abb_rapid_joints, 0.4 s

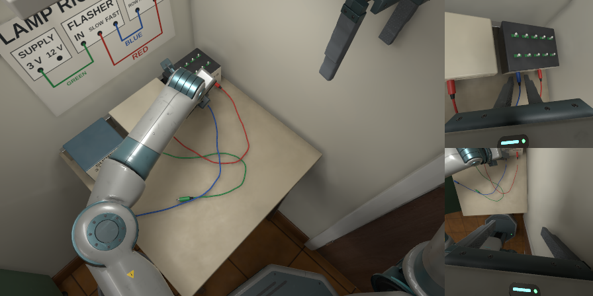R joints 168 -18 143 66 -157 -113 -26, 459 -249 440, 0 0 -100, 0 -100 0, 128. L joints 111 5 -105 69 102 -58 79, 773 -114 50, 39 -33 -86, 18 -89 42, 30. Torso joints 444. Base. Camera 285 141 813, 37 -25 -90, -56 -83 1
T_ROB_R: MoveAbsJ [168.1,-17.5,142.7,65.9,-157.0,-113.1,-26.3], vmax, fine, tool0;
T_ROB_R: g_MoveTo 127.5;
T_ROB_L: MoveAbsJ [110.7,5.4,-104.7,68.8,102.1,-57.6,79.4], vmax, fine, tool0;
T_ROB_L: g_MoveTo 29.8;
Set_torso [443.9];
Set_base [0.0,0.0,0.0];

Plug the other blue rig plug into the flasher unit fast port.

T_ROB_R: MoveAbsJ [168.2,-17.5,142.6,66.0,-157.0,-113.1,-26.3], vmax, fine, tool0;
T_ROB_R: g_MoveTo 128.0;
T_ROB_L: MoveAbsJ [118.0,10.3,-106.2,78.1,103.3,-60.8,87.1], vmax, fine, tool0;
